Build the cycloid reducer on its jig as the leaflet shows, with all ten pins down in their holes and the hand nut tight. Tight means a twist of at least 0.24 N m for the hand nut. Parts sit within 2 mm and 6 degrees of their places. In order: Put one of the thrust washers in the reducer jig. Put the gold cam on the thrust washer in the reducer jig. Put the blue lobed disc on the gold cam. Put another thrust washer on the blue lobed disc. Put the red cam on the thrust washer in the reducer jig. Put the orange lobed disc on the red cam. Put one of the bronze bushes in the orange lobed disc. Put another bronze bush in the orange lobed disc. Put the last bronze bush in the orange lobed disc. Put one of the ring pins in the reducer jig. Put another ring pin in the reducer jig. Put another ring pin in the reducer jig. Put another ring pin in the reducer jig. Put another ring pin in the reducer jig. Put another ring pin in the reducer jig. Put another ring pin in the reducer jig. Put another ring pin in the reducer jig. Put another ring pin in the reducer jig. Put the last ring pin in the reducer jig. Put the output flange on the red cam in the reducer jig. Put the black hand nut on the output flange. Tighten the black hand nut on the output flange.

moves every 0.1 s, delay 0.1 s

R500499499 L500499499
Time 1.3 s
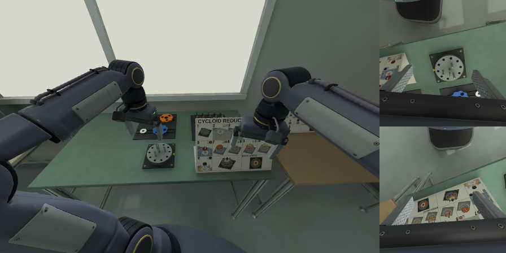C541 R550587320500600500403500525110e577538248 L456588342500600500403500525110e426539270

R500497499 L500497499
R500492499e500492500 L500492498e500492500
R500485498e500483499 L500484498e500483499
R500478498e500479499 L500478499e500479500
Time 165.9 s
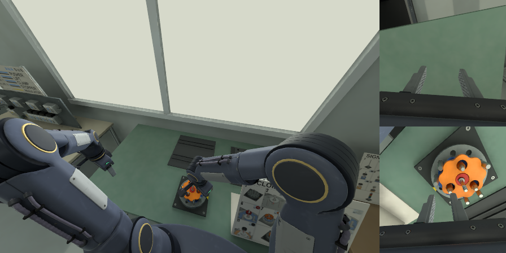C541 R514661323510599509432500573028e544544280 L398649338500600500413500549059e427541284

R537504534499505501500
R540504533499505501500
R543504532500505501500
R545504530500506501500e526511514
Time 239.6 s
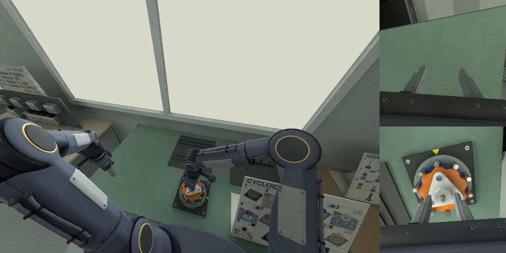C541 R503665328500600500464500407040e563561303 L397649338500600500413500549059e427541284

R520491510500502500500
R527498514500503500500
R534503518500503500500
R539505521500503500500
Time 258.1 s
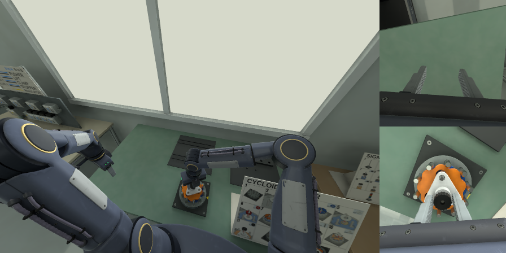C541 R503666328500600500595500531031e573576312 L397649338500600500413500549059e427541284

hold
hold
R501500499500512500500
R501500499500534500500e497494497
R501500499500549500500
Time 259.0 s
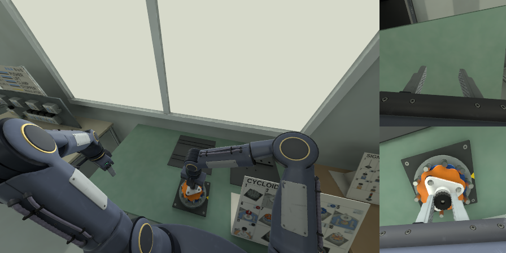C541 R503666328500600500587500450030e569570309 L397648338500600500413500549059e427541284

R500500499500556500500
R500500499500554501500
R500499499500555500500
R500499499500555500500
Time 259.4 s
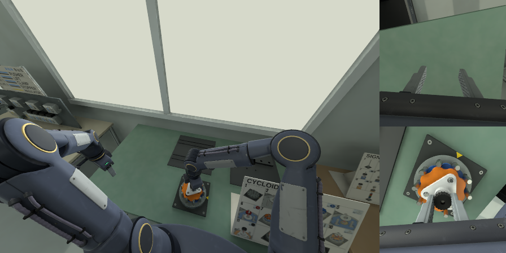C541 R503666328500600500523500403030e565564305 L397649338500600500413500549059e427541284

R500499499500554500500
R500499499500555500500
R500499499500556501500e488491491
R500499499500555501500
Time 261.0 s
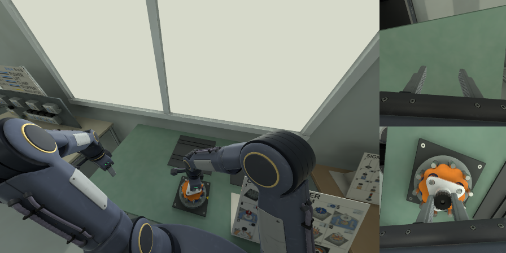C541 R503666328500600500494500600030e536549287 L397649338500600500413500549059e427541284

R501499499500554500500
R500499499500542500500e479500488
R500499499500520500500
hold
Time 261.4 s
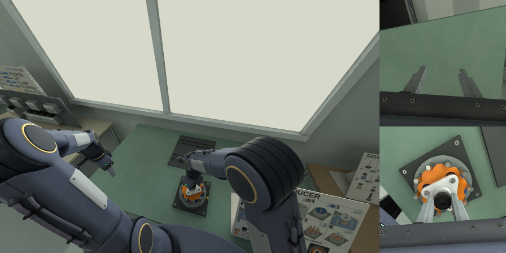C541 R503666328500600500566500575030e526549281 L397649338500600500413500549059e427541284

hold
R500499499500500500512
hold
hold
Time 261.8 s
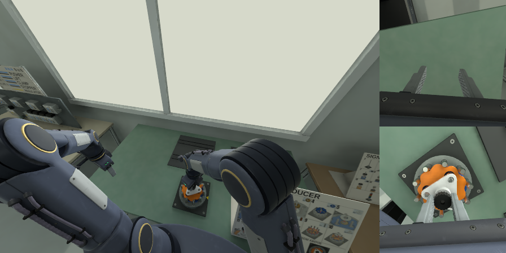C541 R503666328500600500567500574030e526549281 L397649338500600500413500549059e427541284

hold
hold
hold
R502499498500495500500
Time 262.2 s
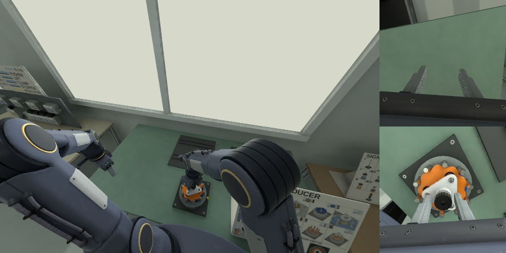C541 R503666328500600500567500574042e526549281 L398649338500600500413500549059e427541284

R502499498500477500500
R501500499500457500500
R501500499500447500500
R501499499500444500500
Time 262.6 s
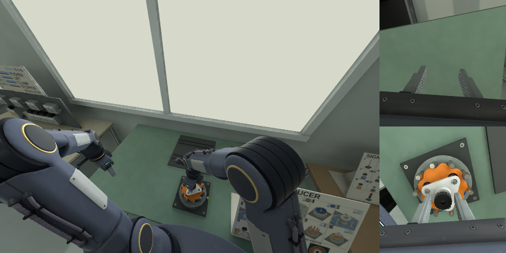C541 R503666328500600500540500592042e530549283 L398649338500600500413500549059e427541284

R501499499500446500500
R500499499501446500500
R500499499501445501500
R501500499500446500500
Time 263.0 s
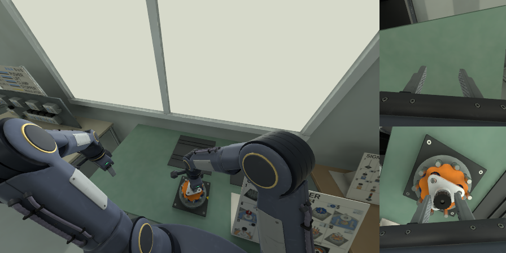C541 R503666328500600501449499586042e540550289 L398649338500600500413500549059e427541284

R501500499500446500500
R501499499500446500500
R501499498500446500500e520508513
R501499499500445500500
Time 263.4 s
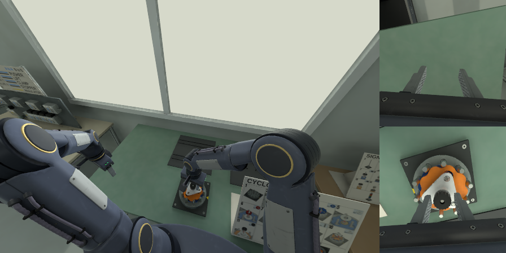C541 R503666328499600500405499532042e546551292 L398649338500600500413500549059e427541284

R501500499500445500500
R500500499501446500500
R500500498501445500500
R501499498500446500500
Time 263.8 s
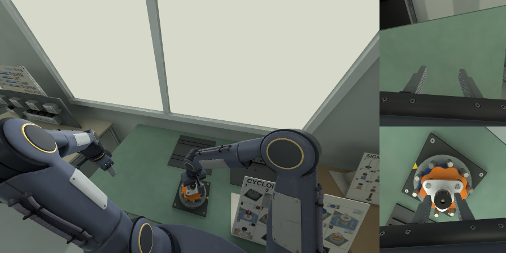C541 R503666328499600500413500452042e554555297 L397649338500600500413500549059e427541284

R501499499500445500500
R501500499500445500500
R501500499501445500500e515514512
R501499499501444500500
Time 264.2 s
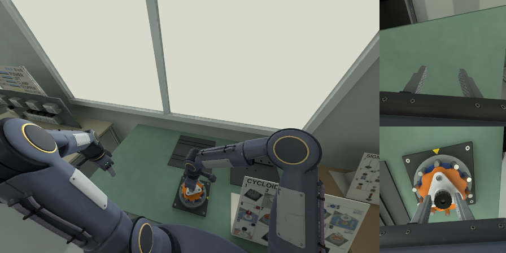C541 R503666328499600500475500403042e560560302 L397649338500600500413500549059e427541284

R501499499500445500500
R500500499500445500500
R500500499501445500500
R501500498501445500500
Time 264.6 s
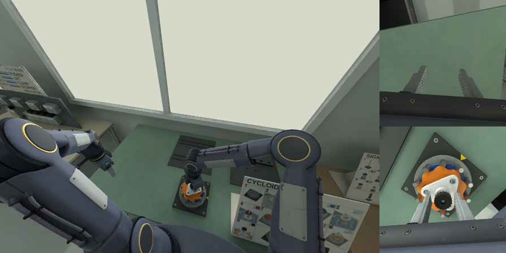C541 R503666328499600500554500416042e566566306 L397649338500600500413500549059e427541284

R501499498501445500500e512517509
R501499499500445500500
R501500499500445500500
R500500499500450500500
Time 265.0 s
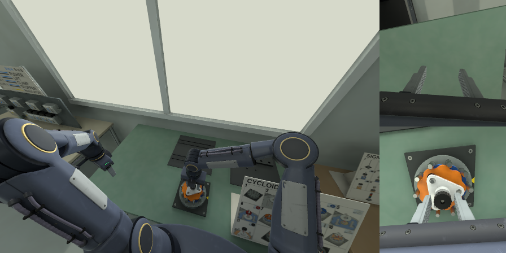C541 R503666328500600500599500484042e571572310 L397649338500600500413500549059e427541284

R500500498500468500500
R501499499
R501499499
R501499499501500500460
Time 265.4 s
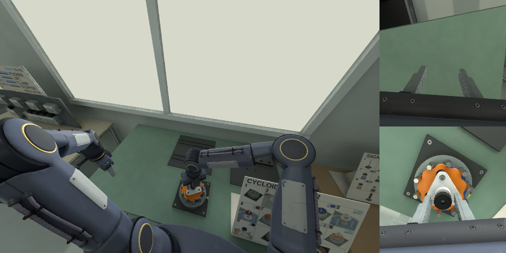C541 R503666328500600500595500532042e573576312 L397649338500600500413500549059e427541284

R500499499501500500460
R500499499500500500460
R501500499500500500465
hold
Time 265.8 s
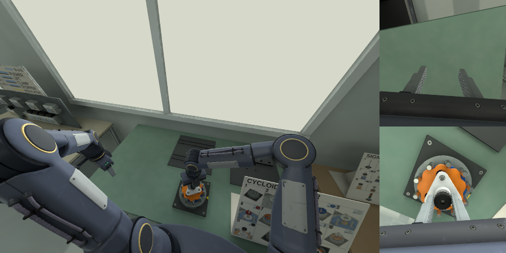C541 R503666328500600500595500532031e573576311 L397649338500600500413500549059e427541284

hold
R501500499500504500500
R501500499500523500500
R501500499500544500500
R501500499500554500500e493488494
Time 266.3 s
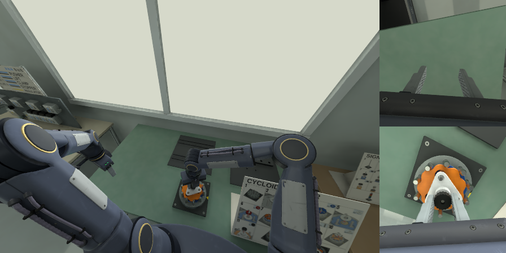C541 R503666328500600500598500519030e572574311 L397649338500600500413500549059e427541284

R500500499500555500500
R500500499500554501500
R500500499500555501500
R500500499500555500500
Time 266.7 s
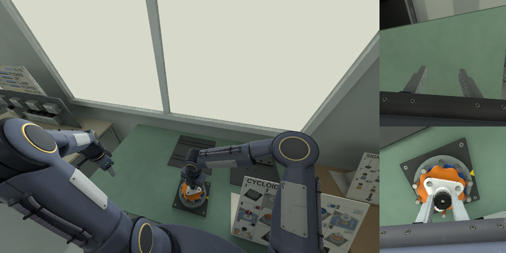C541 R503666328500600500575501434030e567567307 L397649338500600500413500549059e427541284

R500500499500556500500
R500499499500555500500e489489492
R500499499500555500500
R500499499500554501500
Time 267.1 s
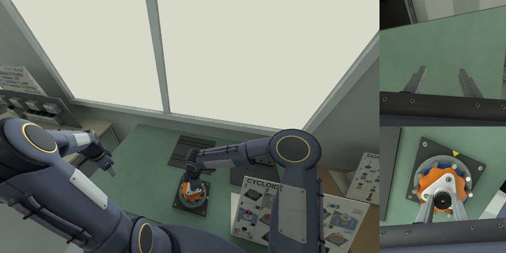C541 R503666328500600500511500401030e563562304 L397649338500600500413500549059e427541284

R500499499500555501500
R500499499500555500500
R500499499500555500500
R500499499500555500500
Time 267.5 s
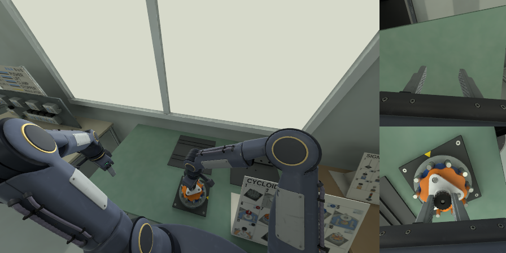C541 R503666328500600500435500424030e557557299 L397648338500600500413500549059e427541284

R500499500500555501500
R500499500500554501500e487493492
R500499500500555500500
R500499499500555500500
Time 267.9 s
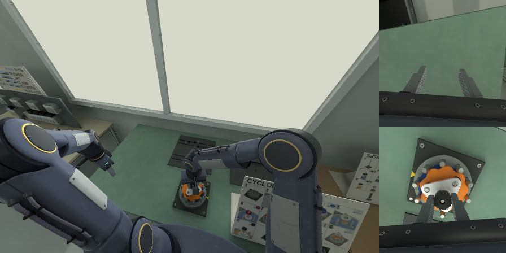C541 R503666328500600500400500506030e548553294 L397649338500600500413500549059e427541284

R500499499500555500500
R500499499500555500500
R500499499500554500500
R500499499500555500500
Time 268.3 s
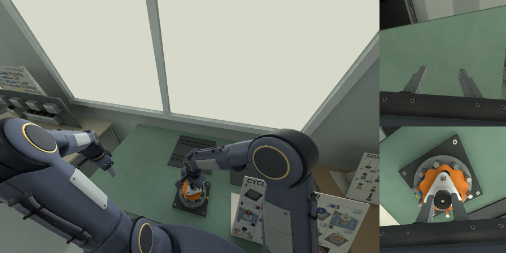C541 R503666328500600500429500570030e542551290 L397649338500600500413500549059e427541284

R500499499500555500500
R500499499500555500500
R500499499500554500500e482498489
R500499499500555500500
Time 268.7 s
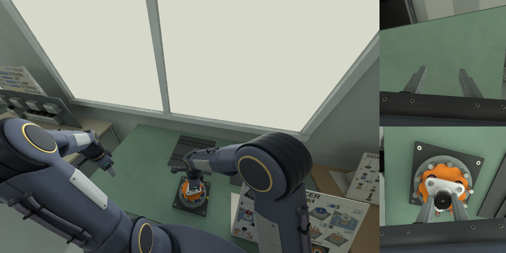C541 R503666328499600500504500600030e533549285 L397649338500600500413500549059e427541284

R501499499500551500500
R501499499500532500500
hold
hold
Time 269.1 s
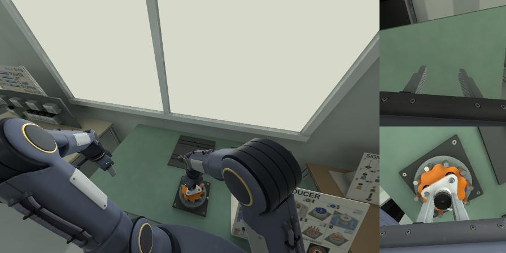C541 R503666328499600500566500575030e527549281 L398649338500600500413500549059e427541284

R501499499500500500500
R501499499500500500512
hold
hold
hold
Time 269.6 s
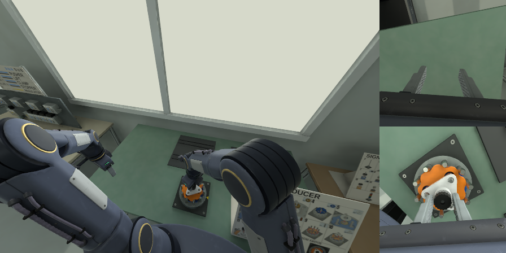C541 R503666328499600500567500574042e526549281 L398649338500600500413500549059e427541284

R501499498500496500500
R500499498500477500500
R500500498500457500500
R501500499501447500500
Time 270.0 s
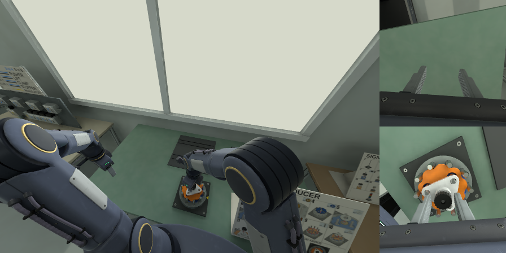C541 R503666328499600500548500588042e528549282 L398649338500600500413500549059e427541284

R501499499501446500500
R501499499500444500500
R501499499500446500500
R501499499501445500500
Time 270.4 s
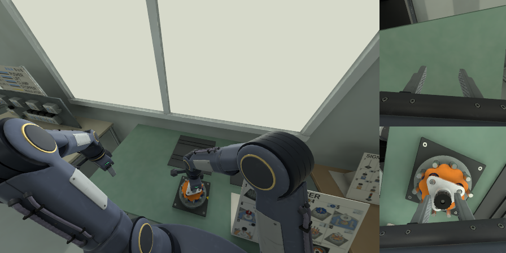C541 R503666328500600500469500595042e536549286 L398649338500600500413500549059e427541284

R501499499501445500500
R500500499500446500500
R500500499500446500500
R501499499500445500500
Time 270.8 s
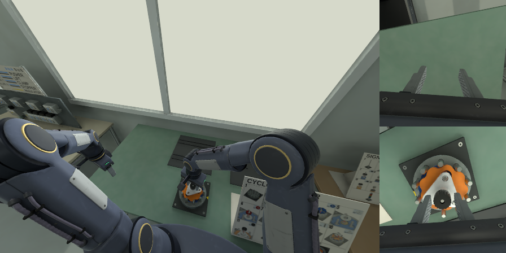C541 R503666328500600500409499541042e544551291 L397649338500600500413500549059e427541284

R501499498500445500500
R501500498500445500500
R501500499501445500500e519511513
R501500499501445500500
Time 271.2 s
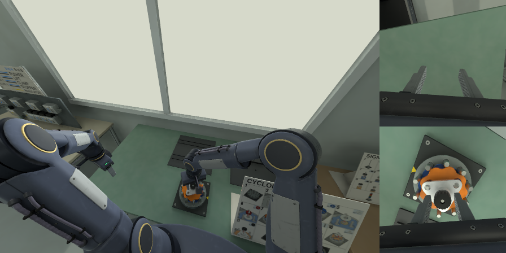C541 R503666328499600500408500461042e551554296 L397649338500600500413500549059e427541284

R501499499500446500500
R500499499500445500500
R500500499501446500500
R501500499501445500500
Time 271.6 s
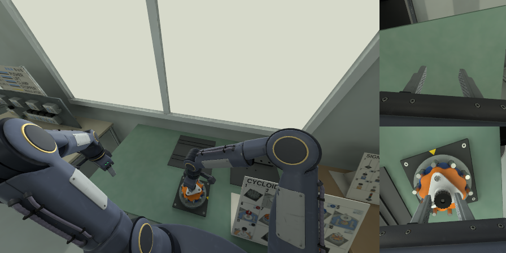C541 R503666328499600500466500406042e559559301 L397649338500600500413500549059e427541284

R501499498500445499500
R501499499500446500500
R500500499500445500500
R501500499501445500500e513516510
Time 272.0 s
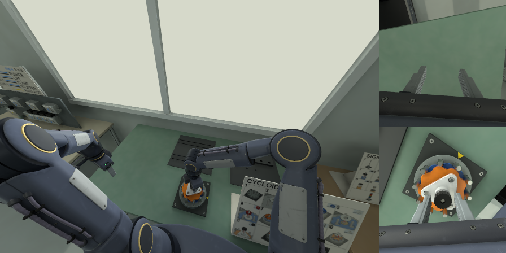C541 R503666328500600500555500417042e565565306 L397649338500600500413500549059e427541284

R501500498501446500500
R501499499500445500500
R500499499500445500500
R501500499500447500500
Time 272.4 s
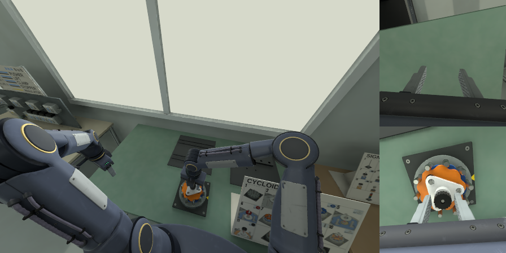C541 R503666328500600500599500484042e570571309 L397649338500600500413500549059e427541284

R501500498501450500500
R500499499501468500500
R500499499500489500500
hold
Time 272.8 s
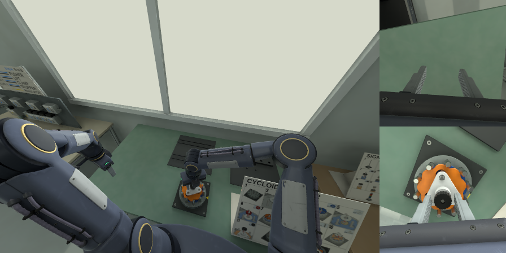C541 R503666328500600501595500532042e572574311 L397649338500600500413500549059e427541284

R501500499500501501460
R501500499500501500460
R501499499500500500460
hold
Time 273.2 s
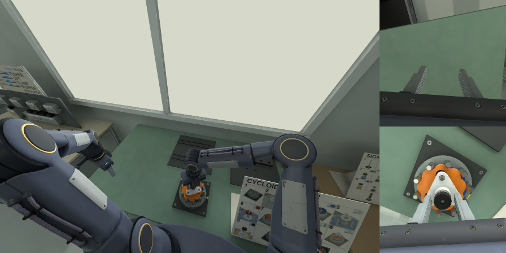C541 R503666328500600500595500532042e572575311 L397649338500600500413500549059e427541284

R501499498500500500463
hold
R501499498500504500500e501502501
R501500498500523500500e498497499
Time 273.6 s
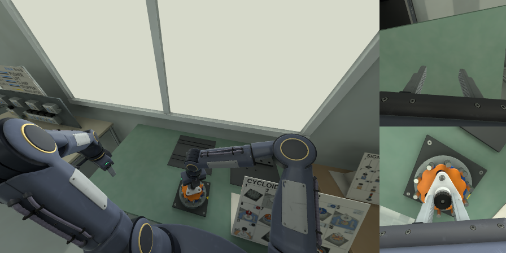C541 R503666328500600500595500531030e572575311 L397649338500600500413500549059e427541284

R501500498500543500500
R501500498500553500500
R500499498500555500500
R500499498500555500500
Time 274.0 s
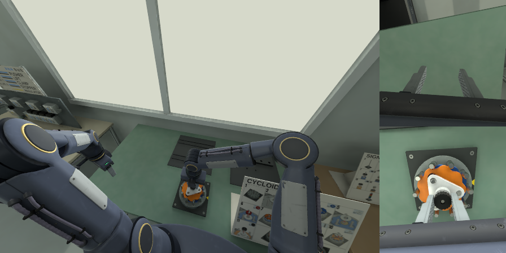C541 R503666328500600500595500468030e570571309 L397649338500600500413500549059e427541284

R500499498500554500500e491489494
R500499498500555500500
R500499499500555501500
R500499499500554501500
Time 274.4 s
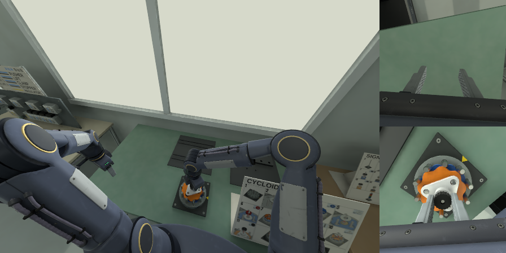C541 R503666328500600501542501409030e565565306 L397649338500600500413500549059e427541284

R500499499500555501500
R500499499500555500500
R500499499500555500500
R500499499500556501500
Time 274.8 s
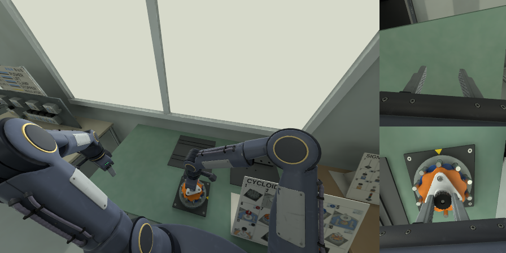C541 R503666328500600500462500407030e559560302 L397649338500600500413500549059e427541284

R500499499500555501500
R500499499500555500500
R500499499499555500500
R500499499500554501500e487494491
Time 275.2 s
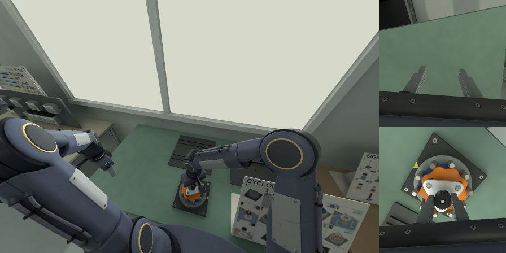C541 R503666328500600500406500465030e552555297 L397649338500600500413500549059e427541284

R500499499500555500500
R500499499500556500500
R500499499500556500500
R500499499500555500500
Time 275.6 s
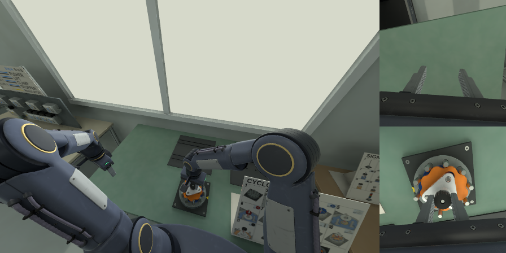C541 R503666328500600500411500546030e545552292 L397649338500600500413500549059e427541284

R500499499500554500500
R500499499500553500500
R500499499500555500500
R500499499500555500500
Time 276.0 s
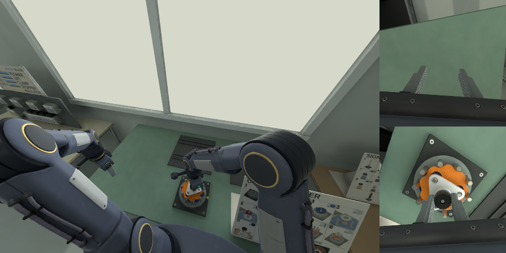C541 R503666328500600500483500599030e535549286 L397649338500600500413500549059e427541284

R500499499500555500500e482499489
R500499499500555500500
R500499499500550500500
R500498499500532500500
